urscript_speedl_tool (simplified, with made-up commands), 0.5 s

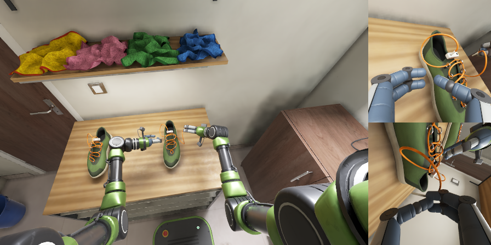R 3 762 519, -88 30 37, -44 -82 -36, 0, tips 0 -2 128, 12 2 131, -12 2 129. L -163 796 476, 47 64 62, 88 -34 -32, 13, tips 0 16 129, 12 -14 131, -12 -14 131. Base. Camera 1785, 0 80 60, 100 0 0

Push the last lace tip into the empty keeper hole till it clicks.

right: speedl(in_tool([0.011, 0.067, 0.105, -0.63, -0.22, 0.47]), a=5)
right: rq_move(255)
right: set_thumb([0.000, 0.000, 0.000])
right: set_index([0.000, 0.000, 0.000])
right: set_middle([0.000, 0.000, 0.000])
left: speedl(in_tool([0.000, 0.000, 0.000, 0.00, 0.00, 0.00]), a=5)
left: rq_move(228)
left: set_thumb([0.000, 0.000, 0.000])
left: set_index([0.000, 0.000, 0.000])
left: set_middle([0.000, 0.000, 0.000])
set_base([0.000, 0.000, 0.000])
